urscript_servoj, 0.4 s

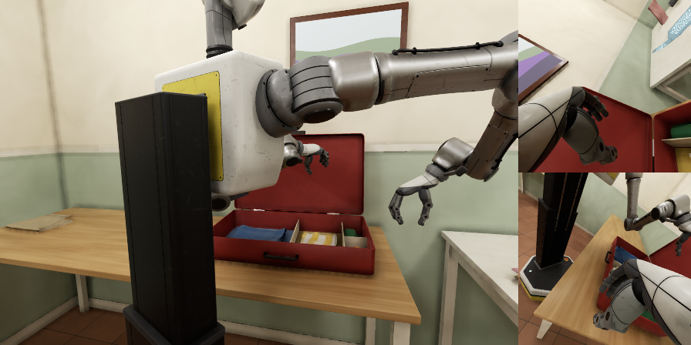R joints 80 72 -116 87 -31 57 65, 523 -316 233, -4 -2 -100, -35 94 0, 39, tips 14 23 134, 25 78 135, 6 79 135, -12 79 132. L joints 29 20 -38 120 -11 -74 19, 661 92 352, 60 16 -79, -74 48 -46, 57, tips 13 -14 134, 25 -87 135, 6 -88 135, -11 -88 132. Torso joints 883. Base. Camera -393 -532 509, 73 67 -14, 67 -74 -2
servoj([1.3960, 1.2552, -2.0184, 1.5270, -0.5354, 0.9953, 1.1383]) # right
rq_move(158) # right
set_thumb([0.014, 0.023, 0.134]) # right
set_index([0.025, 0.078, 0.135]) # right
set_middle([0.006, 0.079, 0.135]) # right
set_ring([-0.012, 0.079, 0.132]) # right
servoj([0.5098, 0.3480, -0.6575, 2.0948, -0.1898, -1.2996, 0.3285]) # left
rq_move(115) # left
set_thumb([0.013, -0.014, 0.134]) # left
set_index([0.025, -0.087, 0.135]) # left
set_middle([0.006, -0.088, 0.135]) # left
set_ring([-0.011, -0.088, 0.132]) # left
set_torso([0.883])
set_base([0.000, 0.000, 0.0000])

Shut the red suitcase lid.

servoj([1.3829, 1.3020, -2.0163, 1.5679, -0.5412, 0.9640, 1.1359]) # right
set_thumb([0.014, 0.023, 0.135]) # right
set_index([0.025, 0.079, 0.136]) # right
servoj([0.4318, 0.3243, -0.5690, 2.2081, -0.3362, -1.2590, 0.4253]) # left
set_thumb([0.012, -0.014, 0.134]) # left
set_ring([-0.011, -0.087, 0.132]) # left
set_base([0.000, 0.000, -0.0003])
